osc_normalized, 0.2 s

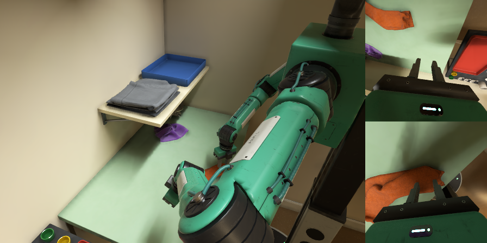R 354 -77 41, 0 0 -100, -53 -85 0, 36. L 377 381 250, 42 -16 -90, 0 98 -17, 30. Base. Camera 63 836 953, 43 -71 -56, -85 -53 2

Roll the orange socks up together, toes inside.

[-0.003, 0.002, -0.097, 0.000, 0.000, 0.000, 0.35, 0.000, 0.000, 0.000, 0.000, 0.000, 0.000, 0.45, 0.000, 0.000, 0.000]
